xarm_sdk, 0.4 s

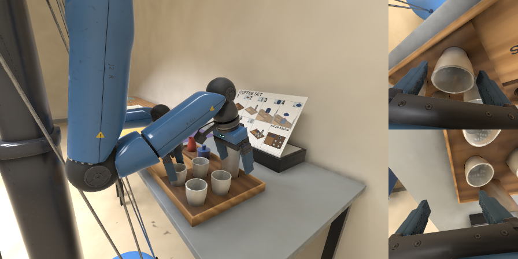R 373 -225 976, 34 0 -94, 0 100 0, 94. L 280 -20 871, 18 -19 -97, 71 71 0, 94. Base. Camera -14 -579 1233, 53 80 -30, 84 -55 2
right.set_servo_cartesian([373.0, -225.1, 975.5, -179.9, 19.9, -179.8])
right.set_gripper_position(849)
left.set_servo_cartesian([280.1, -20.2, 870.8, -179.9, 15.2, 135.1])
left.set_gripper_position(850)
base.move(0.0, 0.0, 0.0)

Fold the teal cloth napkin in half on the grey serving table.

right.set_servo_cartesian([373.2, -225.2, 1019.0, -179.8, 19.9, -179.8])
left.set_servo_cartesian([280.3, -20.3, 914.1, -179.9, 15.2, 135.1])
base.move(-0.1, 0.0, 0.0)
